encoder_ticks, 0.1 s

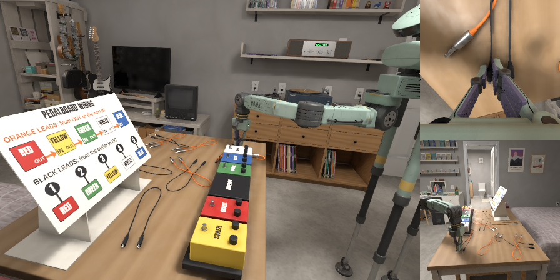R joints -39 93 91 81 -93 -89 66, 820 -14 780, 0 -1 -100, 95 -30 1, 10. Torso joints 594. Base. Camera 646 1175 1216, 26 -91 -33, -96 -29 5
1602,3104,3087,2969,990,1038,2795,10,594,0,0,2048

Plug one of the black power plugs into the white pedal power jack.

1602,3106,3084,2969,988,1035,2795,0,594,0,0,2048
